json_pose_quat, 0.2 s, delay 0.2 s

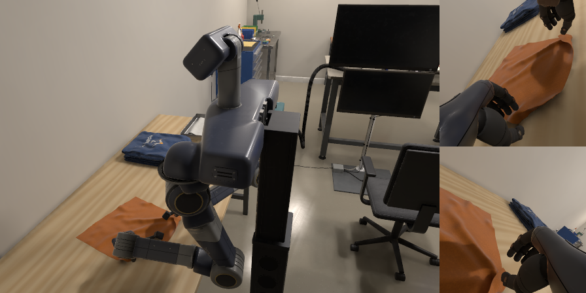R 309 -159 58, 29 -27 -92, 68 -62 40, 27, tips 15 26 124, 21 67 125, 4 68 125, -13 68 122, -27 70 109. L 364 95 55, 10 -11 -99, -63 76 -15, 27, tips 15 -26 124, 21 -68 125, 4 -68 125, -13 -68 122, -27 -70 109. Base. Camera -158 763 927, 24 -84 -48, -96 -27 -1
{"right": {"position": [0.309, -0.159, 0.058], "rotation": [0.186, 0.896, 0.394, 0.080], "gripper": 0.027, "thumb": [0.015, 0.026, 0.124], "index": [0.021, 0.067, 0.125], "middle": [0.004, 0.068, 0.125], "ring": [-0.013, 0.068, 0.122], "little": [-0.027, 0.070, 0.109]}, "left": {"position": [0.364, 0.095, 0.055], "rotation": [0.027, -0.336, 0.939, -0.070], "gripper": 0.027, "thumb": [0.015, -0.026, 0.124], "index": [0.021, -0.068, 0.125], "middle": [0.004, -0.068, 0.125], "ring": [-0.013, -0.068, 0.122], "little": [-0.027, -0.070, 0.109]}, "base": [0.000, 0.000, 0.000]}

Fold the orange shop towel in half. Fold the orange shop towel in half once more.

{"right": {"position": [0.325, -0.169, 0.096], "rotation": [0.123, 0.875, 0.464, 0.063], "thumb": [0.015, 0.026, 0.125], "little": [-0.028, 0.069, 0.110]}, "left": {"position": [0.379, 0.100, 0.097], "rotation": [0.022, -0.422, 0.905, -0.043], "ring": [-0.012, -0.068, 0.122], "little": [-0.028, -0.070, 0.109]}}
